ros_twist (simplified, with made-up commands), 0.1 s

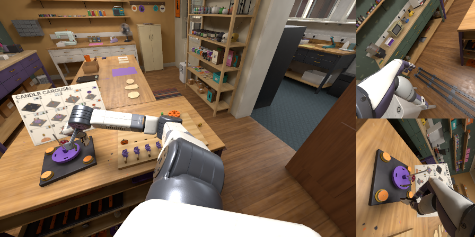R 590 -485 153, 9 -41 -91, 99 9 6, 0, tips 15 37 124, 16 53 125, 6 45 63, -10 43 56, -22 42 51. L 554 313 301, 0 0 -100, -100 0 0, 96, tips 15 12 123, 21 -106 124, 4 -106 125, -13 -107 122, -28 -104 102. Base. Head -81 37. Camera 64 -86 631, 13 -78 -61, -99 -16 0

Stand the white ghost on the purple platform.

right_twist: {linear: {x: 0.195, y: 0.158, z: -0.031}, angular: {x: 0.01, y: -0.01, z: 1.15}}
right_gripper: {position: 0.000}
right_thumb: {thumb_x: 0.000, thumb_y: 0.000, thumb_z: 0.000}
right_index: {index_x: 0.000, index_y: 0.000, index_z: 0.000}
right_middle: {middle_x: 0.000, middle_y: 0.000, middle_z: 0.000}
right_ring: {ring_x: 0.000, ring_y: 0.000, ring_z: 0.000}
right_little: {little_x: 0.000, little_y: 0.000, little_z: 0.000}
left_twist: {linear: {x: 0.000, y: 0.000, z: 0.000}, angular: {x: 0.00, y: 0.00, z: 0.00}}
left_gripper: {position: 0.096}
left_thumb: {thumb_x: 0.000, thumb_y: 0.000, thumb_z: 0.000}
left_index: {index_x: 0.000, index_y: 0.000, index_z: 0.000}
left_middle: {middle_x: 0.000, middle_y: 0.000, middle_z: 0.000}
left_ring: {ring_x: 0.000, ring_y: 0.000, ring_z: 0.000}
left_little: {little_x: 0.000, little_y: 0.000, little_z: 0.000}
cmd_vel: {linear: {x: 0.000, y: 0.000}, angular: {z: 0.00}}
head: {pan: 0.00, tilt: 0.00}
